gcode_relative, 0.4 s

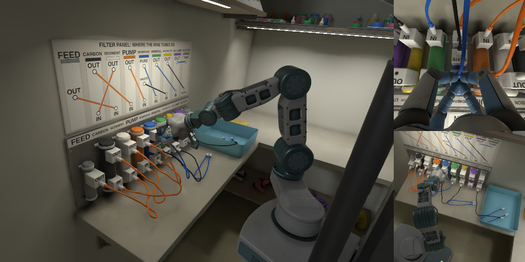R 622 141 1058, 79 24 -56, 16 81 56, 4, tips 0 -16 155, 15 0 156, 0 7 151, -9 0 151. Base. Camera -102 664 1472, 64 -65 -40, -68 -72 8

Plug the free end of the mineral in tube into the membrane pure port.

G91 G1 X-16.0 Y-9.7 Z13.1 A0.1 B0.9 C-1.0 S26.4
M100 (thumb) 0.0 -30.2 19.0
M100 (index) 45.0 0.0 31.4
M100 (middle) 0.0 41.1 28.4
M100 (ring) -40.5 0.0 27.6
M100 (base) 0.3 0.0 0.0
